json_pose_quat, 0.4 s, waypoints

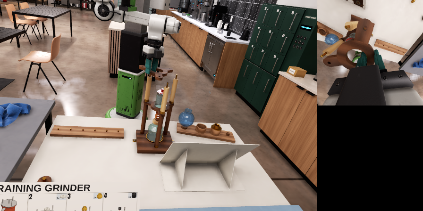R 518 402 471, 0 0 -100, 86 -51 0, 26. Base. Camera 1464 766 818, -85 -26 -47, -37 92 15
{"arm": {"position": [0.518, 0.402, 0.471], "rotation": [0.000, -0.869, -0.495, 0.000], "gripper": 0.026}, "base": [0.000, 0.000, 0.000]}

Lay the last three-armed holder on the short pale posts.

{"arm": {"position": [0.479, 0.434, 0.461], "rotation": [0.000, -0.867, -0.499, 0.000], "gripper": 0.000}}
